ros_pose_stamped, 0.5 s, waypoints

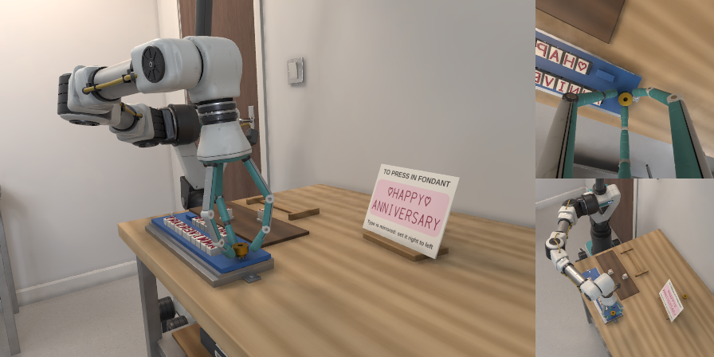R 780 -241 47, 6 8 -100, 100 -7 5, 33, tips 0 -23 199, 20 11 200, -19 11 199. Camera 1302 -502 268, -84 52 -19, 53 85 -4
pose: {position: {x: 0.7805, y: -0.2410, z: 0.0470}, orientation: {x: -0.730, y: -0.682, z: -0.047, w: 0.009}}
gripper: {position: 0.0327}
thumb: {thumb_x: 0.0000, thumb_y: -0.0227, thumb_z: 0.1993}
index: {index_x: 0.0203, index_y: 0.0112, index_z: 0.2001}
middle: {middle_x: -0.0195, middle_y: 0.0110, middle_z: 0.1992}

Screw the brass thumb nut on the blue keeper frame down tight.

pose: {position: {x: 0.7818, y: -0.2409, z: 0.0487}, orientation: {x: -0.730, y: -0.683, z: 0.000, w: 0.002}}
gripper: {position: 0.0332}
thumb: {thumb_x: 0.0000, thumb_y: -0.0224, thumb_z: 0.1992}
index: {index_x: 0.0196, index_y: 0.0106, index_z: 0.2000}
middle: {middle_x: -0.0193, middle_y: 0.0110, middle_z: 0.1991}
